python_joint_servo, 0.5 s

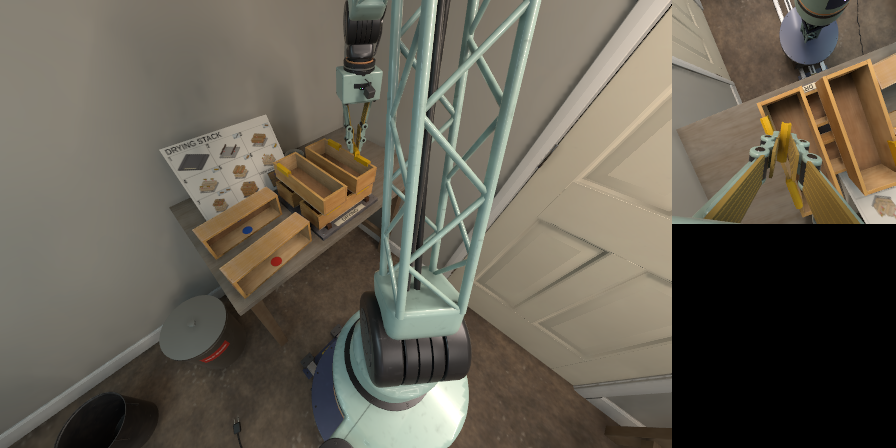R joints 39 21 112 -1 46 -9, 535 -417 251, 0 -2 -100, 49 87 -2, 17. Torso joints 64. Base. Camera 36 157 690, 47 -45 -76, -69 -72 0
arm.servo_j([0.683, 0.373, 1.959, -0.022, 0.795, -0.154])
arm.gripper.move(0.017)
torso.move(0.064)
base.move(0.000, 0.000, 0.000)

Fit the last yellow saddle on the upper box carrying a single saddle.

arm.servo_j([0.529, 0.288, 2.119, 0.001, 0.743, -0.358])
arm.gripper.move(0.011)
